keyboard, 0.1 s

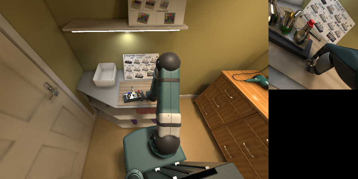R 136 797 511, 0 100 2, 1 -2 100, 12, tips 15 27 125, 15 66 126, 6 43 74. Base. Head -12 52. Camera 821, 0 78 62, 100 0 0

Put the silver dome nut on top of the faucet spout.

> r3 x12 index 0 -1 0
